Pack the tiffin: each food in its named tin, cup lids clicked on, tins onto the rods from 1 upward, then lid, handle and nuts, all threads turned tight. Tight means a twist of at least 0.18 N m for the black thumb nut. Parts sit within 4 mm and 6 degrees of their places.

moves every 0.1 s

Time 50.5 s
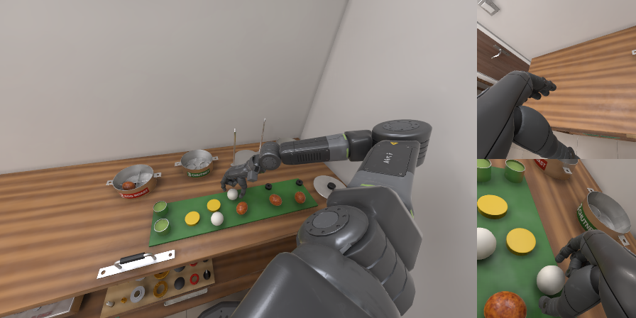C540 R499628348492598484410500543037t514511624i515582625m506543574r490540566l478539559e595551327 L378529258500600501572500430096t515512623i521394624m504394625r487393622l472396602e380535187 E454538

R500503499
hold
hold
Rt500506500i500495500
hold
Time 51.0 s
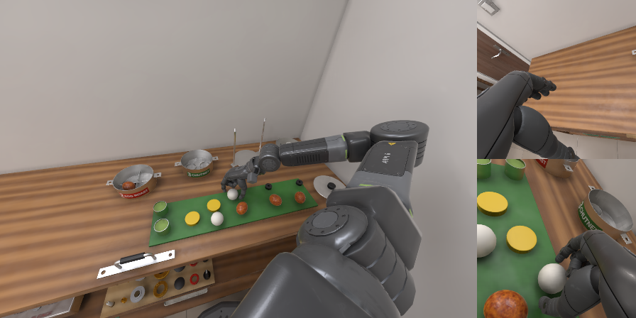C540 R499629347492598484410500544035t515512624i515581625m506543574r490540566l478539559e595551327 L378529258500600501572500430096t515512623i521394624m504394625r487393622l472396602e380535187 E454538

Ri500495500
Rt500504500i500495500
Ri500495500
Rt500503500i500495500
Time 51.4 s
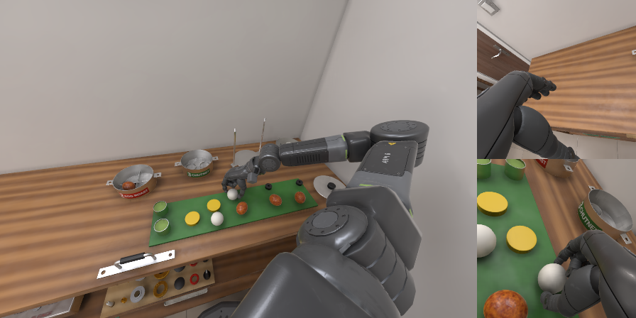C540 R499629347492598484410500544026t515518624i515574625m506543574r490540566l478539559e595551327 L378529258500600501572500430096t515512623i521394624m504394625r487393622l472396602e380535187 E454538

Rt500504500i500495500
Rt501500500i500501500
Rt501503499i501497499
Rt501505499i501495499m500500497r500500497l501500497
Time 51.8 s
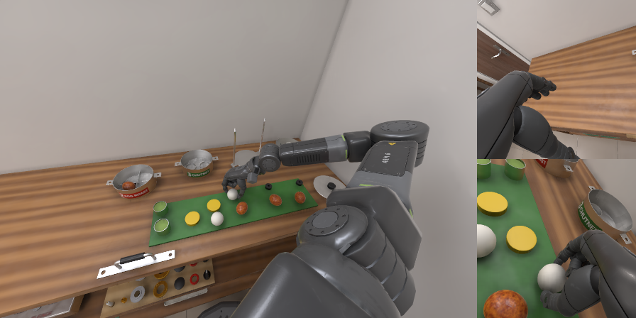C540 R499629348492598484410500544023t515519624i515572625m506543574r490540566l478539559e595551327 L378529258500600501572500430096t515512623i521394624m504394625r487393622l472396602e380535187 E454538

R500493499i500494499
R500482499m500500497r500500497
R504478505500503500500t500505500m500500497r500500497l500500498
R512482516500506500500m500500497l500500498
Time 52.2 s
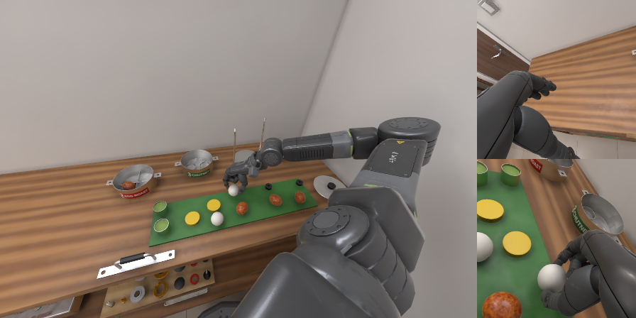C540 R501622349492598484411500546022t515520624i515571625m506543569r491540561l479539556e596549325 L378529258500600501572500430096t515512623i521394624m504394625r487393622l472396602e380535187 E454538

R523487529500511500500m500500497r500501498l500501498
R534490542500517500500e509485486
R541492550500522500500t500506499i501495500m500501498r499501499l500501499e509487486
R543492552500525500500
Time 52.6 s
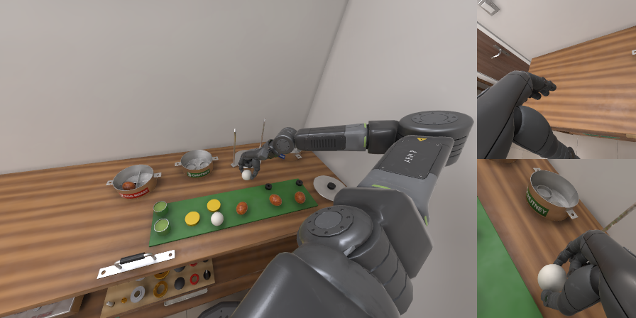C540 R515619368488598487427500568022t515521624i515571625m506544566r490541560l479540554e600542320 L378529258500600501572500430096t515512623i521394624m504394625r487393622l472396602e380536187 E454538

R542493552500528499500
R543492553500531499500i501493499r500501499
R543492553501532499500
R542492552501532499500
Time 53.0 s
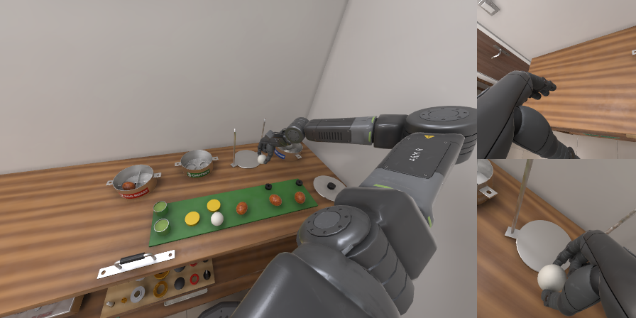C540 R534616391484598493464501593021t515521624i515570625m506544566r490542559l478541554e600539318 L378529258500600501572500430096t515512623i521394624m504394625r487393622l472396602e380536187 E454538

R542492553501531500500
R542492552501530500500
R541491552501528499500
R540492552500525499500
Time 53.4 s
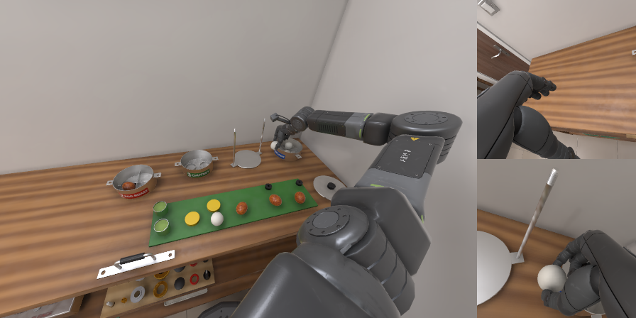C540 R553613414482598501507501600021t515521624i515570625m506544566r490542559l478541554e598544322 L378529258500600501572501430096t515512623i521394624m504394625r487393622l472396602e380536187 E454538

R537493548500521499500t501506499i500495499
R530495539501515499500
R520500526501509499500
R509508512500505499500
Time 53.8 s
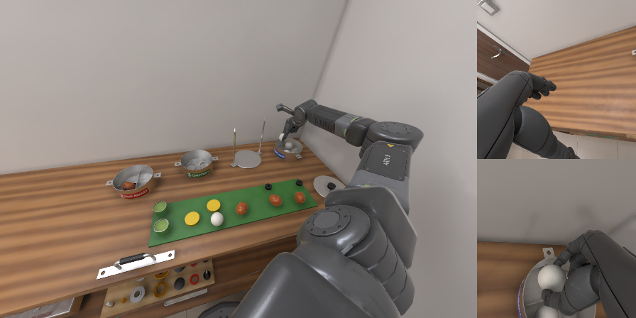C540 R564612429483598504526501597020t515522624i515570625m506544566r490542559l478541554e593554329 L378529258500600501572500430096t515512623i521394624m504394625r487393622l472396602e380536187 E454538

R503509504
R500505500
R499500499501500500500
hold
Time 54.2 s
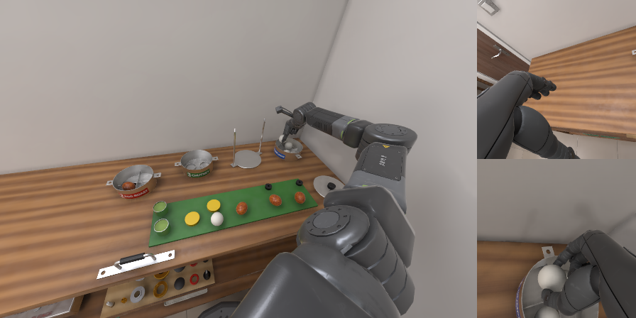C540 R565615430483599504527500596020t515522624i515569625m506544566r490542559l478541554e592555330 L378529258500600501572500430096t515512623i521394624m504394625r487393622l472396602e380536187 E454538

hold
R498508500
R498517501
R498524500501501500500
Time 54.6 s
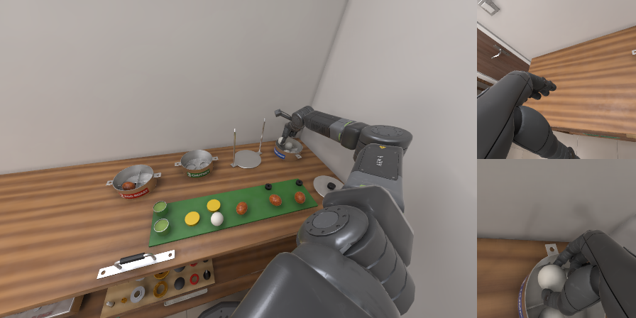C540 R564620430483598505527500596020t515522624i515569625m506544566r490542559l478541554e591557331 L378529258500600501572500430096t515512623i521394624m504394625r487393622l472396602e380536187 E454538

R500525500
R500522499
R499515499
R499507499
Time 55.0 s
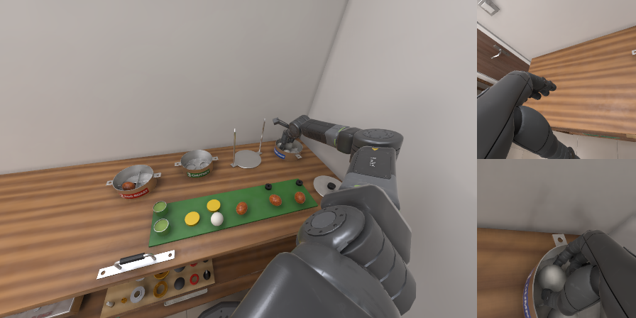C540 R564629430483598505528500596020t515522624i515569625m506544566r490542559l478541554e589560331 L378529258500600501572500430096t515512623i521394624m504394625r487393622l472396602e380536187 E454538

hold
R500498499
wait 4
R499497498
hold
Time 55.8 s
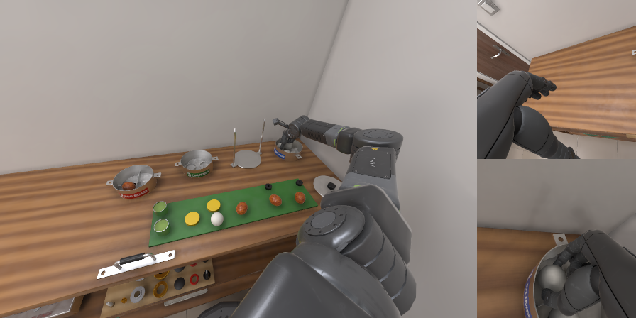C540 R564628430483598505528499596020t515522624i515569625m506544566r490542559l478541554e589560332 L378529258500600501572500430096t515512623i521394624m504394625r487393622l472396602e380536187 E454538

hold
R500499499
hold
Rt500503500i500497500
Rt499500500i500499500
Rt500499500i500501500
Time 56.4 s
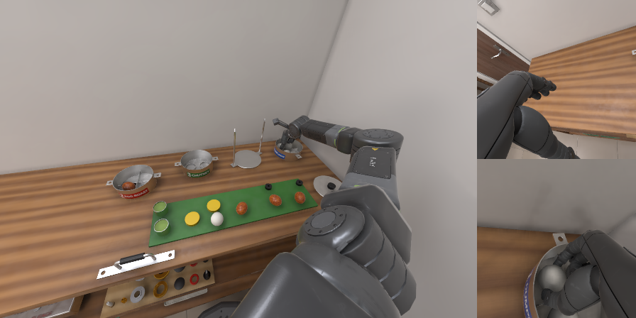C540 R564629430483598505528500596020t515522624i515570626m506544566r490542559l478541554e590560331 L378529258500600501572500430096t515512623i521394624m504394625r487393622l472396602e380536187 E454538

Rt500498500i500502500
Rt500498500i500502500
Rt500496500i500505500m500500501r500500501l500500501
Rt500493500i500508500m500499504r500500502l500500502
